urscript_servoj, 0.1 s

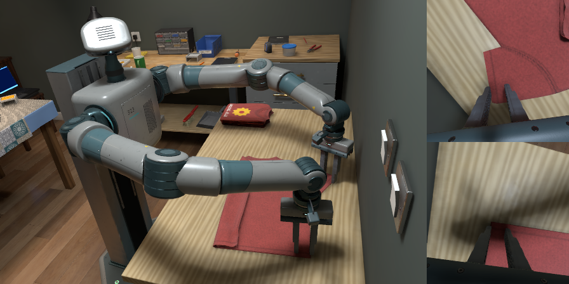R joints 97 24 -111 63 -76 77 -65, 765 -220 815, 0 0 -100, -98 -18 0, 30. L joints 96 11 -111 49 -72 79 -77, 791 131 815, -1 0 -100, -93 37 1, 31. Torso joints 589. Base. Camera 853 -884 1572, -39 77 -51, 91 39 -10
servoj([1.7011, 0.4188, -1.9442, 1.0929, -1.3183, 1.3417, -1.1325]) # right
rq_move(195) # right
servoj([1.6669, 0.1983, -1.9399, 0.8495, -1.2649, 1.3754, -1.3448]) # left
rq_move(193) # left
set_torso([0.589])
set_base([0.000, 0.000, 0.0000])

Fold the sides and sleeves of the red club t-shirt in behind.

servoj([1.6966, 0.4184, -1.9447, 1.0919, -1.3200, 1.3378, -1.1327]) # right
servoj([1.6642, 0.2067, -1.9401, 0.8652, -1.2695, 1.3616, -1.3376]) # left
rq_move(199) # left
set_base([0.000, 0.000, 0.0001])
